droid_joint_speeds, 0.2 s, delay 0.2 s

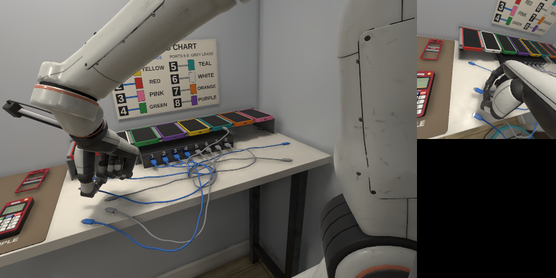R joints -49 2 115 -54 58 92, 484 348 42, 5 28 -96, 86 -51 -10, 0, tips 24 58 155, 29 76 158, 9 64 89, -14 61 79, -31 59 72. Torso joints 310. Base. Camera -71 268 343, 87 -34 -36, -39 -92 -7

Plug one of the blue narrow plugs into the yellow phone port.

[-0.02, 0.18, -0.33, -0.14, 0.72, 0.15, 1.00, 0.000, 0.000, 0.000, 0.000, 0.000, 0.000, 0.000, 0.000, 0.000, 0.000, 0.000, 0.000, 0.000, 0.000, 0.000, 0.000, 0.000, 0.000, 0.00]
